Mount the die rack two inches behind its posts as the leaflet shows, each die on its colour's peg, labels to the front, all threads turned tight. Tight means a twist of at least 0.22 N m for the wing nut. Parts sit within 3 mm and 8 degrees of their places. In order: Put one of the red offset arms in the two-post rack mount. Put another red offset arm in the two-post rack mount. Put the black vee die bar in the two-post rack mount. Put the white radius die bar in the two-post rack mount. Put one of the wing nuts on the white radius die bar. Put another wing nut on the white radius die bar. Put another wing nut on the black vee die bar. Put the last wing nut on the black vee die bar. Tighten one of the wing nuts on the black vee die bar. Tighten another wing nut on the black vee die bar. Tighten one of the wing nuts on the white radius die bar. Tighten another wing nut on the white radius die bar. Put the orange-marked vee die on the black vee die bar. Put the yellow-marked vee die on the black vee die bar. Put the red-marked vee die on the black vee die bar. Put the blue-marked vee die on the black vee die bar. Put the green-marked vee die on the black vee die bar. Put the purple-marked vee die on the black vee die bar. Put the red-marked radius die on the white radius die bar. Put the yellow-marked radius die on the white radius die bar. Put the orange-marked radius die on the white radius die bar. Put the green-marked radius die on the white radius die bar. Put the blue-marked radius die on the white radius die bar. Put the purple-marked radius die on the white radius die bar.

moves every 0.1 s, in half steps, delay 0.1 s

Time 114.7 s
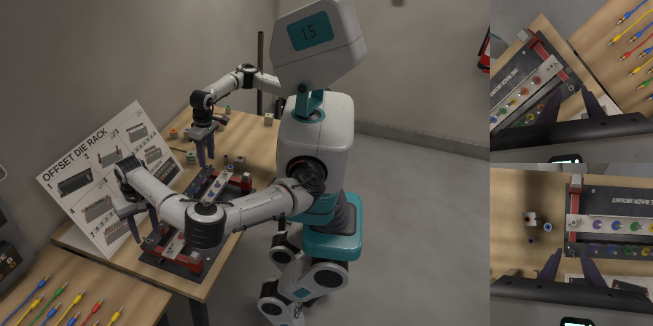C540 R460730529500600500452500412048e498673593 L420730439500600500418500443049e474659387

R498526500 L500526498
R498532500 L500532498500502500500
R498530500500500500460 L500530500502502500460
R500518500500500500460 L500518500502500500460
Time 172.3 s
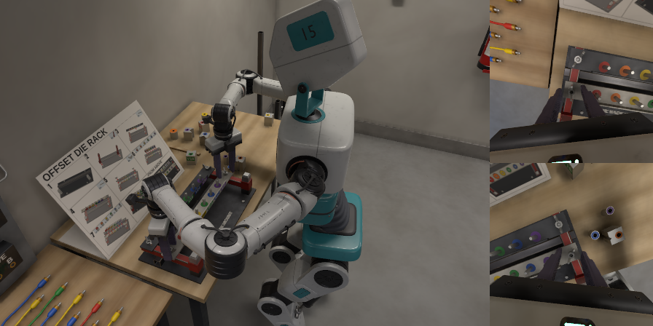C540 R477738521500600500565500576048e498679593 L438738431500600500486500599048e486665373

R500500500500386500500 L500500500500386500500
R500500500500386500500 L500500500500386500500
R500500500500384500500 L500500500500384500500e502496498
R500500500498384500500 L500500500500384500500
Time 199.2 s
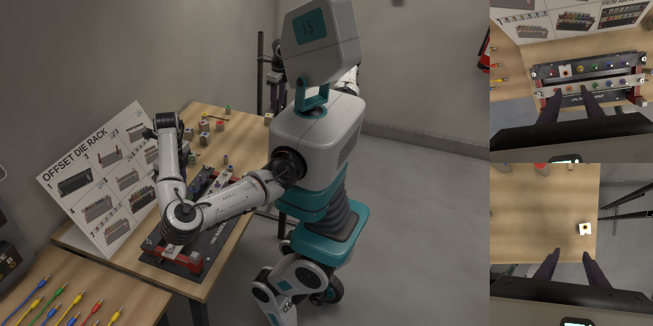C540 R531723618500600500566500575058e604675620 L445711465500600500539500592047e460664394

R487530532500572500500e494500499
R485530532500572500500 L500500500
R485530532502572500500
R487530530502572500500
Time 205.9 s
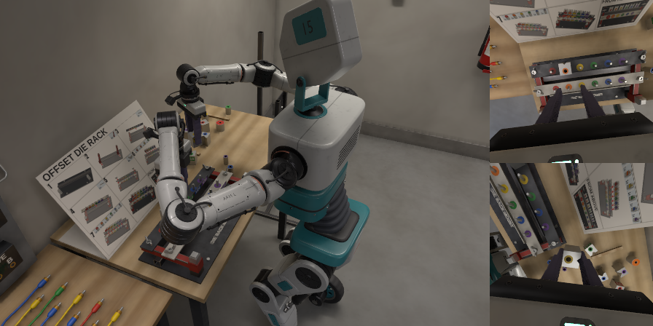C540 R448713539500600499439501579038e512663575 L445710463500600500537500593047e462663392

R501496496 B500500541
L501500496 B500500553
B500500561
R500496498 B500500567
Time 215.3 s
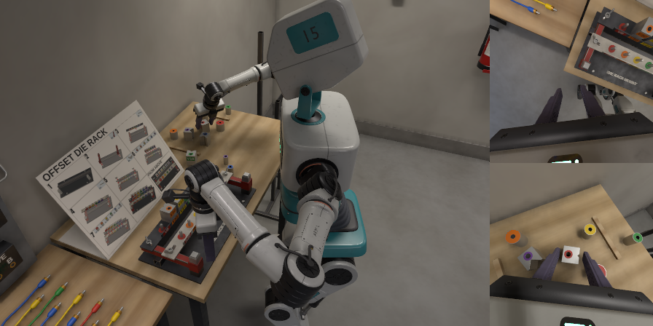C540 R447749620475588541585500553058e532678624 L472710410500600500488500599047e521663356

hold
hold
R500498500500500500460
R500500500500500500460
R500500500500500500460
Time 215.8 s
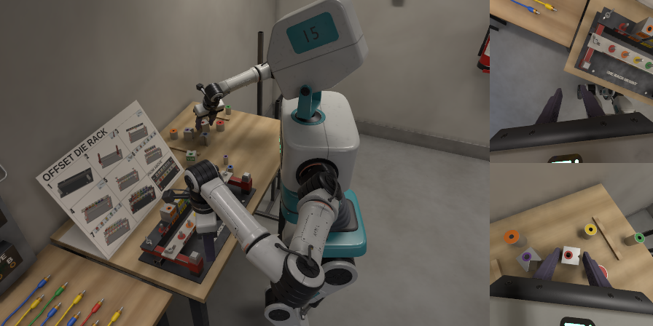C540 R447750621475588541585500553045e532678624 L472710410500600500488500599047e521663356

R500500500500500500460
R502500500500500500490
R500500500500500500490
R500500500500500500490
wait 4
R500486500
R500470498
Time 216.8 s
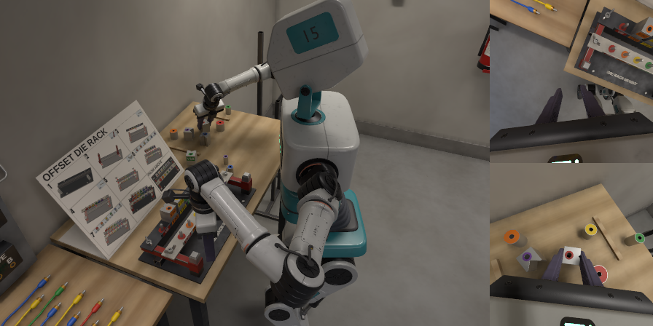C540 R447750620475588541585500553038e532678624 L472710410500600500488500599047e521663356

R498444488500496500500
R499426469499488496500
R498426437497476491500
R497440406494464487500
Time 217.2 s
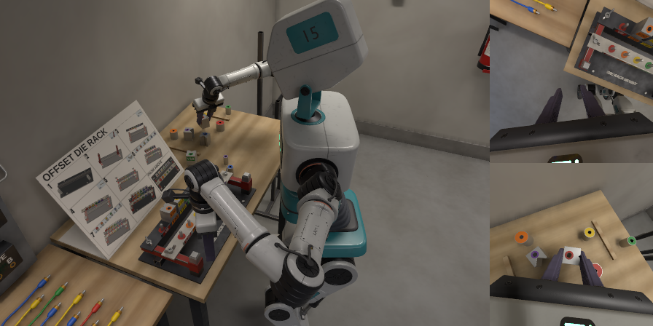C540 R447737616475589538581498559038e531676624 L472710410500600500488500599047e521663356

R496450388495458483500e456478485
R497454380495454483500e450476482
R497456378492452487500e452480480
R497458378492450489500e451476476
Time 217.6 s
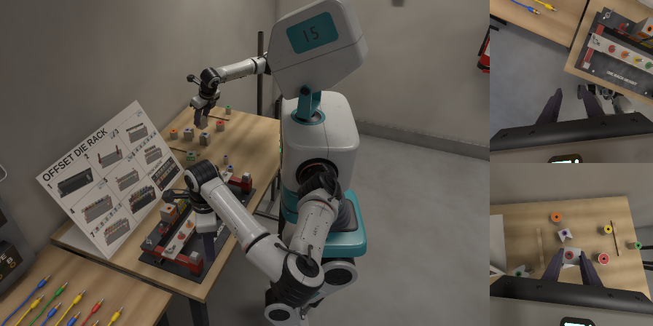C540 R447727591475594525557493582038e521671620 L472710410500600500488500599047e521663356

R495458378492450489500
R493460375491450491500
R491464375491450494500
R491468375492452497500
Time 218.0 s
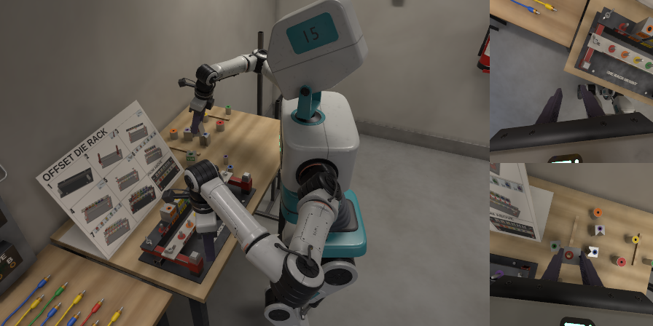C540 R446719564476597510521495598038e508667613 L472710410500600500488500599047e521663356

R488470374492452497500
R486474374490452498500
R484478374490452500500e446486443
R481482376491454503500e449488439
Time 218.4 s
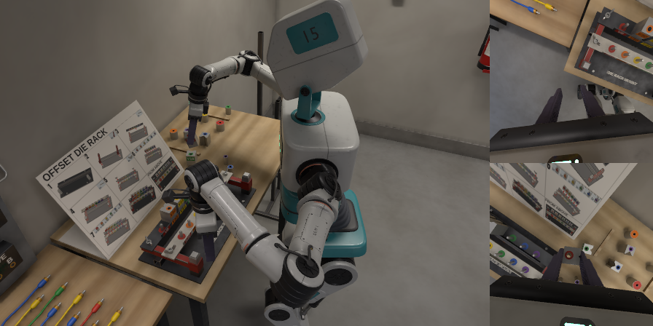C540 R443713536478597495484501599038e495664600 L472710410500600500488500599047e521663356

R479486375491456505500e450492433
R477490375491456507500
R475492377491456509500
R473494376491456509500
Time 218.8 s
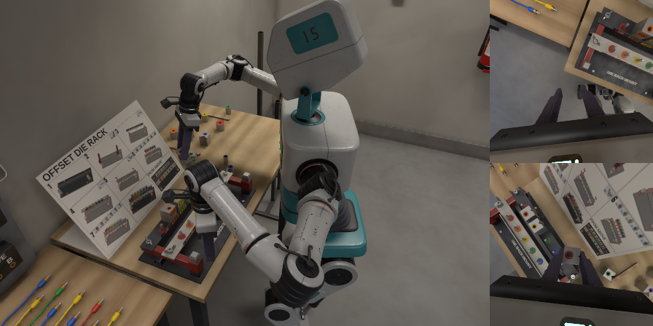C540 R439711511479596483455506589038e486663588 L472710410500600500488500599047e521663356

R473494376490458511500
R473494376490460513500
R473494378490460515500
R472496380492460515500
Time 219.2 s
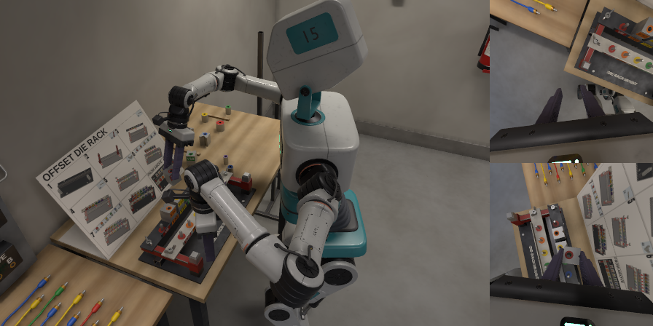C540 R433710480480593468425507566038e477666565 L472710410500600500488500599047e521663356

R473506386492462515500
R476518399492468515500
R483538430492478511500
R490554460495488507500
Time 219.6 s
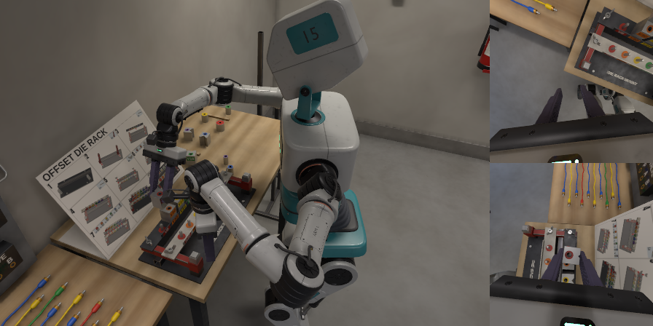C540 R428714456482589458410502543038e475670549 L472710409500600500488500599047e521663356

R492548485
R496532497498498502500
R500514502
hold
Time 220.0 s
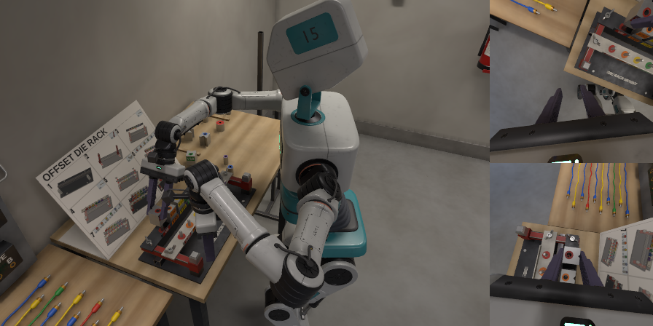C540 R426723452481588456408500539038e474675548 L472710409500600500488500599047e521663356

hold
hold
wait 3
R500504500
R500512500500502500500
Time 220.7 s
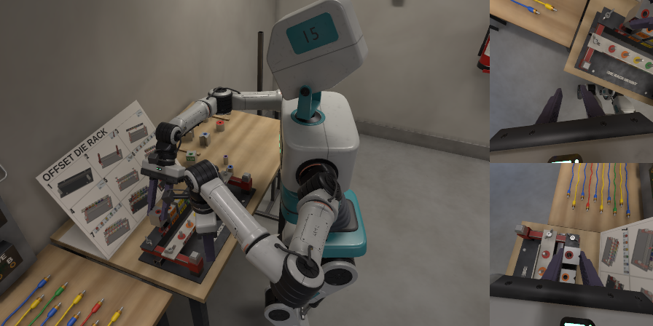C540 R426724453481588455408500539038e474675549 L472710410500600500488500599047e521663356

R502516502
R502516500
R500522502
R500526500
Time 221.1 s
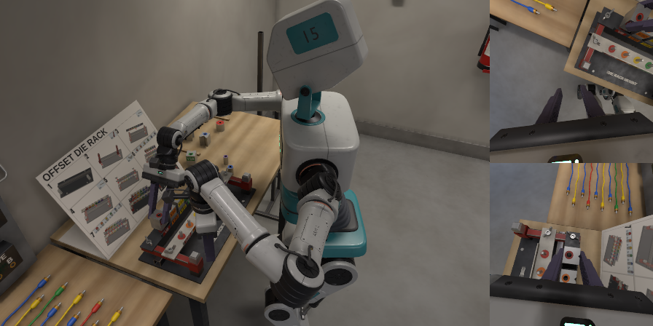C540 R427728453481588456408500540038e474677549 L472710410500600500488500599047e521663356

R500520500
R500512500
hold
R502502502
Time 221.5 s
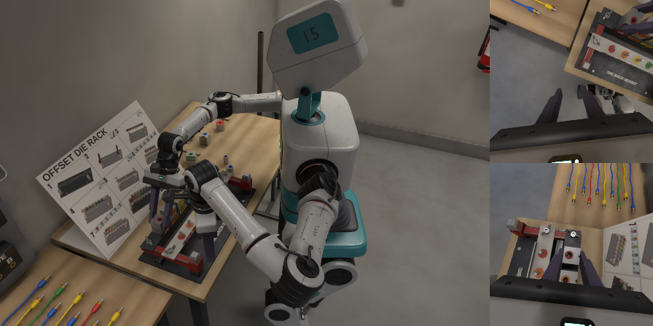C540 R426732453481588456408500540038e474680549 L472710410500600500488500599047e521663356

hold
hold
R500504500502500500510
R500504500502500500509
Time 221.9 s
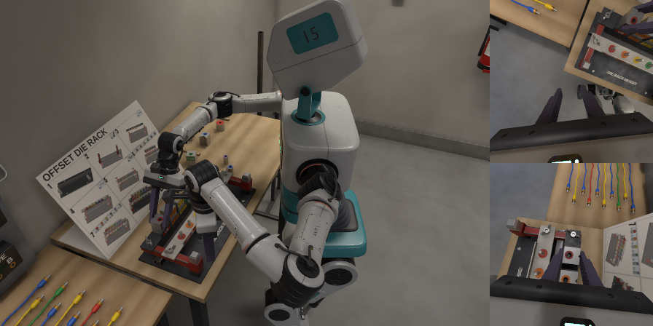C540 R426732453481588456408500540038e474680549 L472710410500600500488500599047e521663356

hold
hold
hold
R500502500
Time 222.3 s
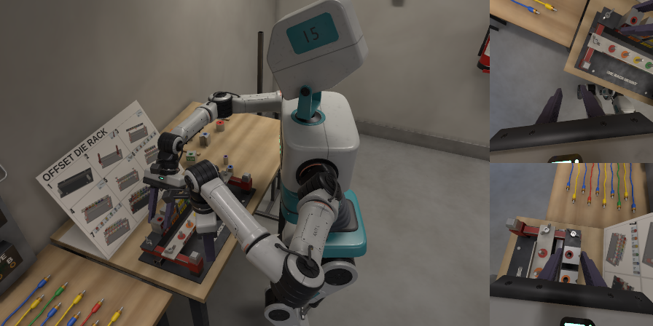C540 R427733453481588456408500540047e474680549 L472710410500600500488500599047e521663356

hold
hold
hold
R500486500
R500470500
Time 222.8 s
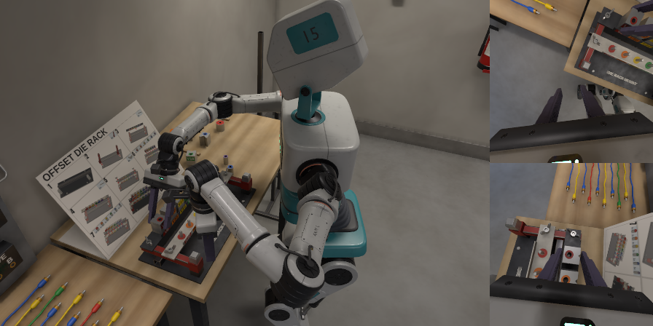C540 R427733453481588456408500540047e474679549 L472710410500600500488500599047e521663356

R500452502
R503444507500500500511
R508456526502500498500
R513478549504498499500
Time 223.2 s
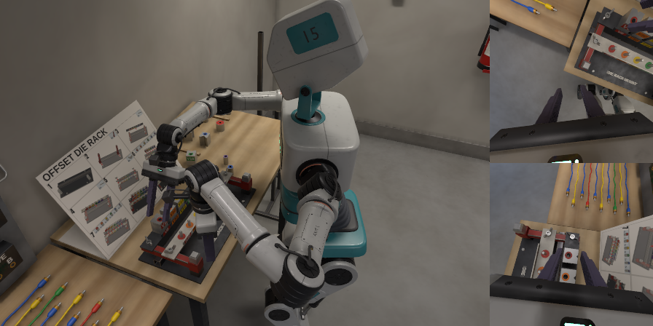C540 R427722454481588456408500540047e474674551 L472710409500600500488500599047e521663356

R518492576506498499500
R525498599509498497500
R529500614509498495500
R532502620509498493500
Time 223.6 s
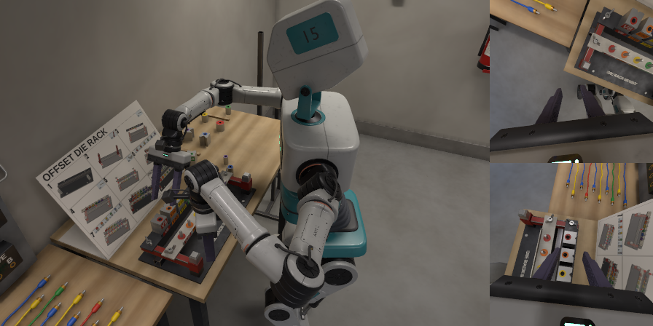C540 R432720473482590461408499539058e477673569 L472710410500600501488499599047e521663356

R533504621511498494500
R532504620511498496500
R529504622511498496500
R529508624511498494500
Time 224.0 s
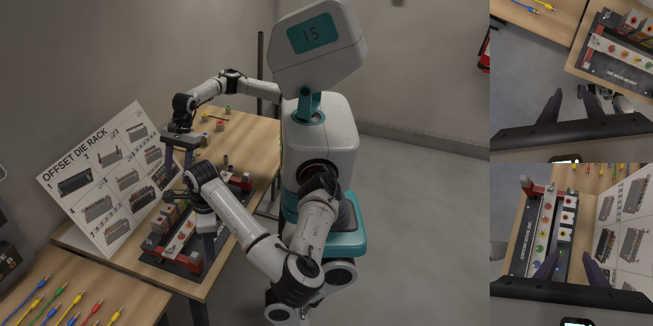C540 R438721500485593467407498538058e485673589 L472710410500600501488499599047e521663356

R529510622513498494500
R525512621513498494500e552496565
R523514623513498494500e557494562
R523516623513498494500
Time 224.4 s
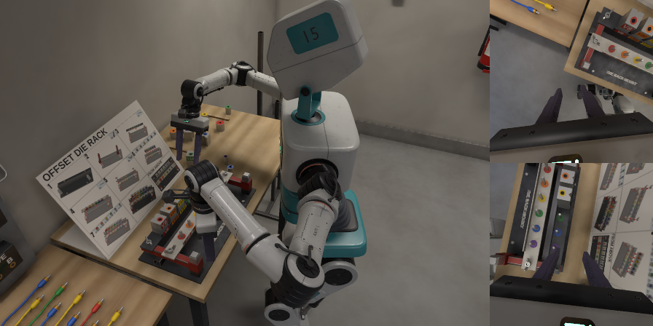C540 R444723527488596475407498537058e498673605 L472710410500600501488499599047e521663356

R521520623513496492500
R517522622513496492500
R515524622513498494500
R515528622515498494500
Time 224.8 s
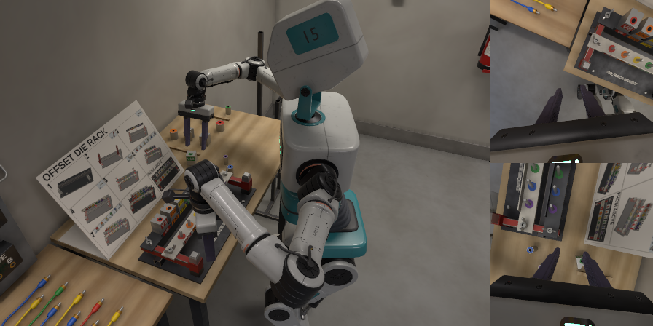C540 R448727554493598484406499534058e510675615 L472710410500600501488499599047e521663356

R513530622515498494500
R511530619515498494500
R509530609513498494500
R508526592513498496500e524500514
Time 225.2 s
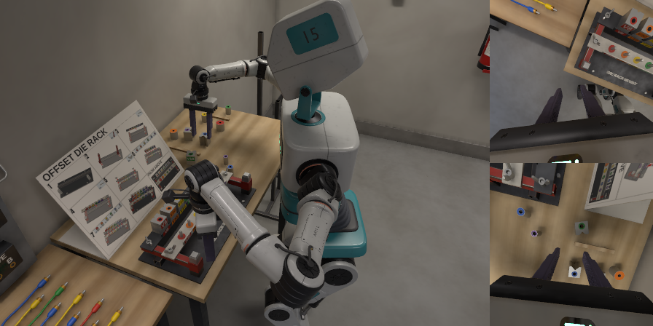C540 R451734581498600494405500532058e520677620 L472710410500600501488499599047e521663356

R506518566511500496500e515498506
R502510537e506498503
R499506518
hold
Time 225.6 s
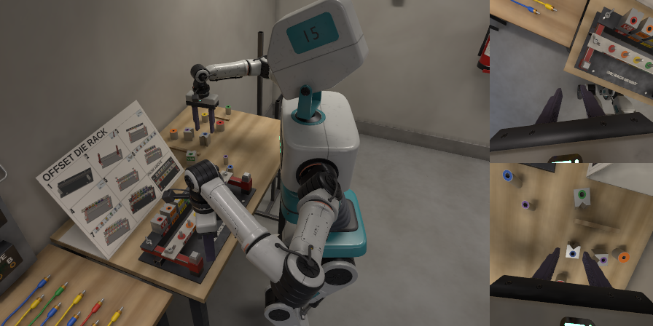C540 R452738593500600499405500532058e522676621 L472710410500600500488500599047e521663356

hold
hold
hold
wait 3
R498512498500498500500
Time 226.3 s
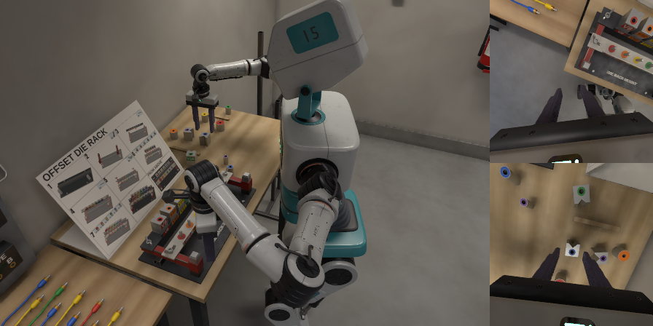C540 R452738594500600499405500532058e522676621 L472710410500600500488500599047e521663356

R494528497
R494546499500498500500
R498556500
R500548500
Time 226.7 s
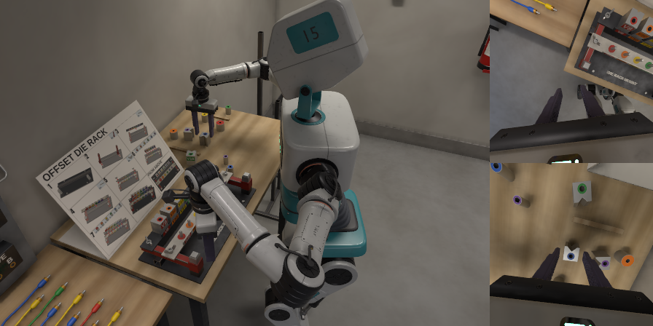C540 R451747593500600499405500531058e521679620 L472710410500600500488500599047e521663356

R500530500
R500514500
hold
hold
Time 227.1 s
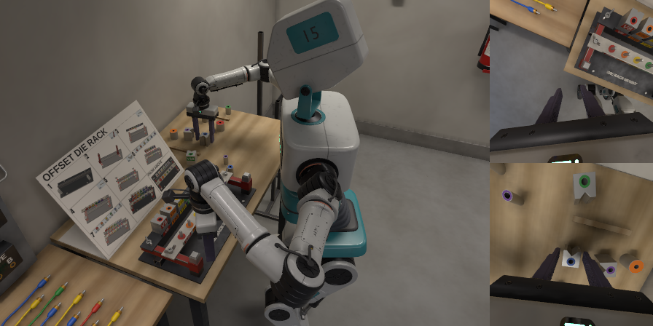C540 R451751593500600499405500531058e521680620 L472710410500600500488500599047e521663356

R500500500500500500460
R500500500500500500460
R500500500500500500460
hold
R500500500500500500460
R500500500500500500462
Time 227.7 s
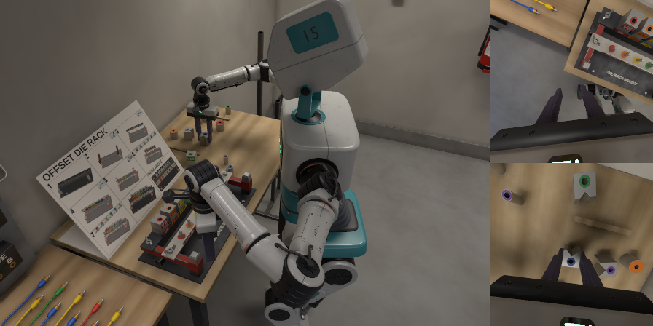C540 R451751593500600499405500531038e521680620 L472710410500600500488500599047e521663356

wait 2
R500486500
R499470496500502500500
R499452478500512500500
R501442456500524500500
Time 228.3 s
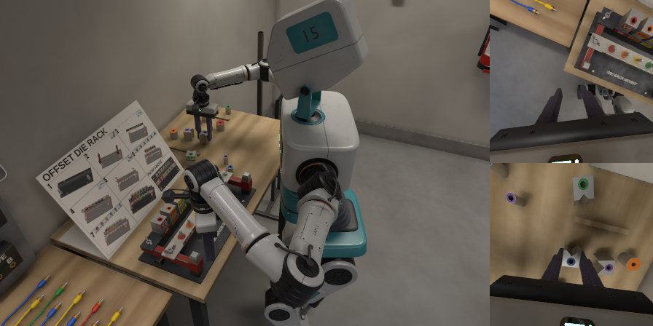C540 R451746591500600499406500535038e521679620 L472710410500600500488500599047e521663356

R503438428500538500500
R503436403500552500500e461478480 Le500502500
R505436391500558500500e448476471
R505436389500560500500e443476465
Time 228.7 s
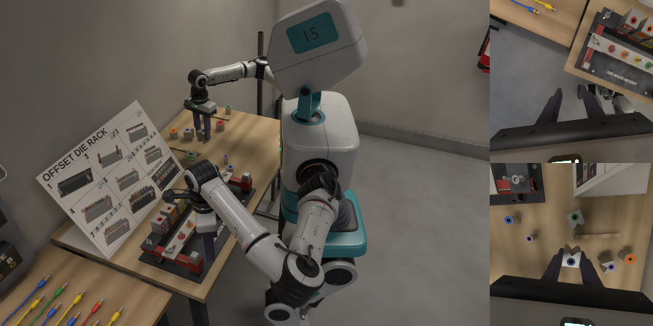C540 R452732572500600500425500566038e512675616 L472710410500600500488500599047e521663356

R502442387500562500500e436474455
R500450385500564500500e433472447
R495460380498564500500e433474439
R493470377498564500500e432476429
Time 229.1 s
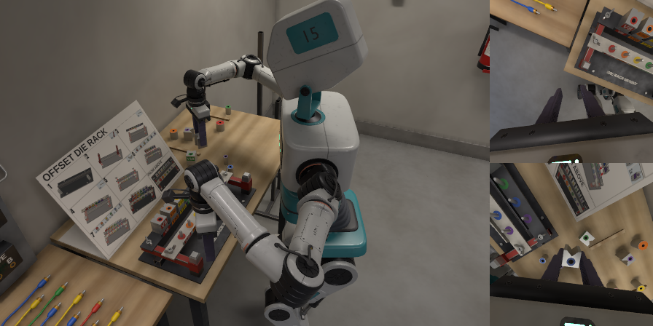C540 R452721546500600500464500593038e497669604 L472710410500600500488500599047e521663356

R489480375500564502500e434478419
R488488374500564502500e439480411
R487494376498564500500e446484406
R488498385498560500500e456488408
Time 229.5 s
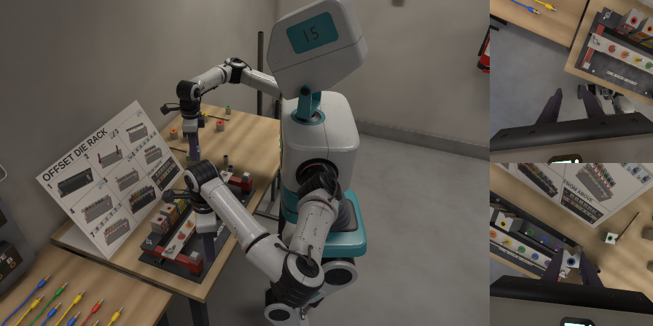C540 R450719518500600500512500599038e483665584 L472710410500600500488500599047e521663356

R489508405500548502500e468490420
R491518432500536502500
R496524463498520502500
R498526488498508502500
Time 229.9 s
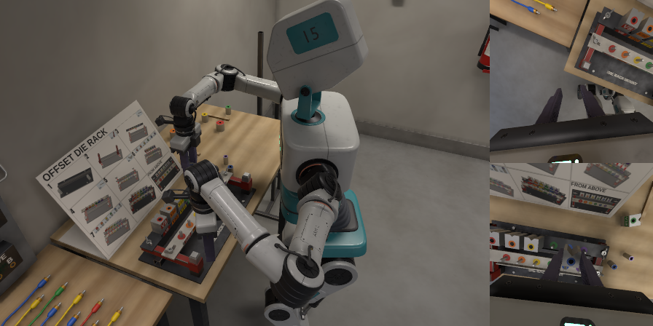C540 R448723502500600500539500592038e478664570 L472710409500600500488500599047e521663356

R500516500
hold
R500496500
hold
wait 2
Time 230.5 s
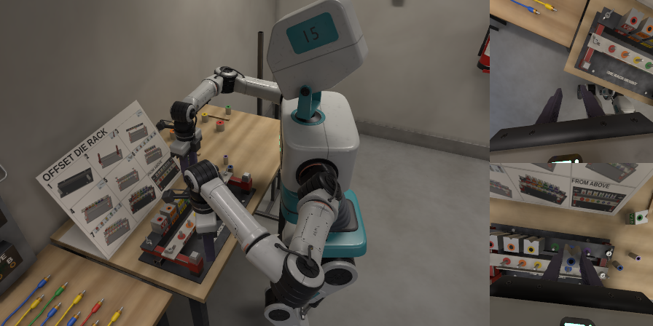C540 R448725502499600500540500592038e478666570 L472710410500600500488500599047e521663356

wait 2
R500506500
R502516500500500498500
R502518500
R500518500
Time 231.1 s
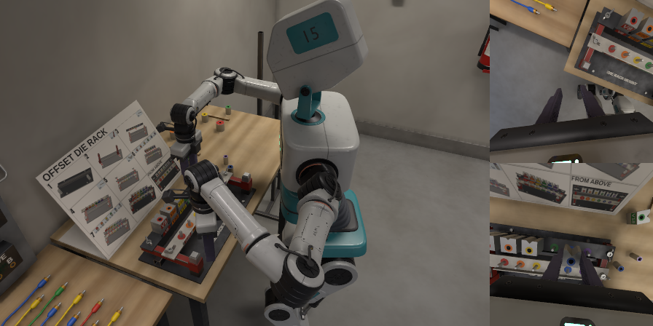C540 R448728502500600500540500592038e478667570 L472710410500600500488500599047e521663356

R500522500
R500526500
R500522500
R502516500
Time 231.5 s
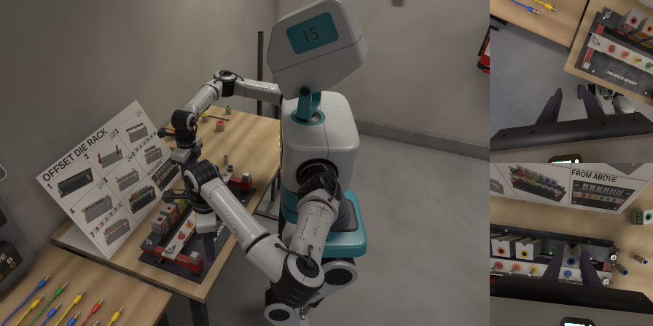C540 R448733502500600500540500592038e478669571 L472710410500600500488500599047e521663356

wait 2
R500500500
hold
R500502500500500500510
R500502500500500500509
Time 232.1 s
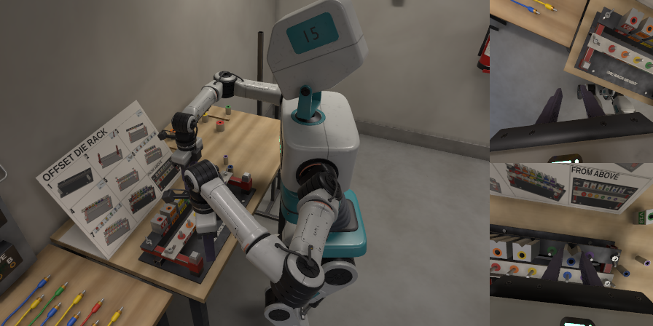C540 R448735502500600500540500592038e478670571 L472710410500600500488500599047e521663356

hold
hold
hold
hold
